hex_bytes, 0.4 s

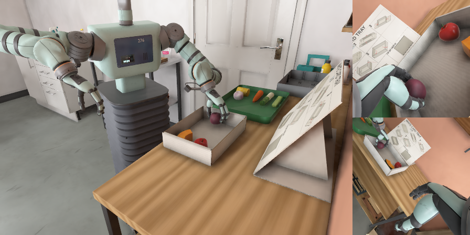R -278 276 626, 0 100 0, 89 0 -46, 65, tips 13 0 105, 18 77 106, 4 78 105. L 144 413 796, 0 100 0, -72 0 69, 44, tips 13 -10 105, 17 -66 105, 3 -68 105. Base. Camera 1315, -2 45 89, 100 4 0

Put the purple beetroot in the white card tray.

8008008008008008002FB8008008008008008008008008008097F986F8008008007377FE89F80D8067A080A7FC7AE80C800800800
